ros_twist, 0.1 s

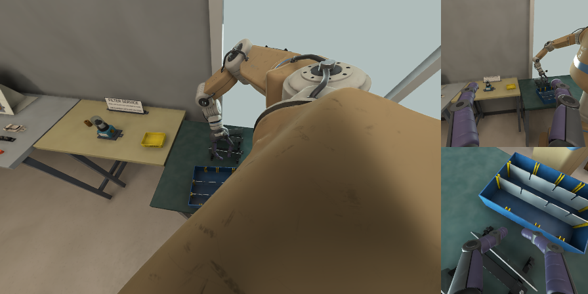R 227 -381 89, -50 33 -80, 54 84 1, 24, tips 0 -20 146, 0 20 147. L 343 357 503, 33 -94 -7, -94 -33 -3, 126, tips 0 75 146, 0 -74 147. Base. Head -58 56. Camera 52 -60 709, 30 -48 -83, -85 -53 0

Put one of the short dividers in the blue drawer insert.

right_twist: {linear: {x: 0.016, y: -0.039, z: 0.001}, angular: {x: -0.03, y: -0.01, z: 0.73}}
right_gripper: {position: 0.024}
right_thumb: {thumb_x: 0.000, thumb_y: 0.000, thumb_z: 0.000}
right_index: {index_x: 0.000, index_y: 0.000, index_z: 0.000}
left_twist: {linear: {x: 0.000, y: 0.000, z: 0.000}, angular: {x: 0.00, y: 0.00, z: 0.00}}
left_gripper: {position: 0.126}
left_thumb: {thumb_x: 0.000, thumb_y: 0.000, thumb_z: 0.000}
left_index: {index_x: 0.000, index_y: 0.000, index_z: 0.000}
cmd_vel: {linear: {x: 0.000, y: 0.000}, angular: {z: 0.00}}
head: {pan: 0.00, tilt: 0.00}
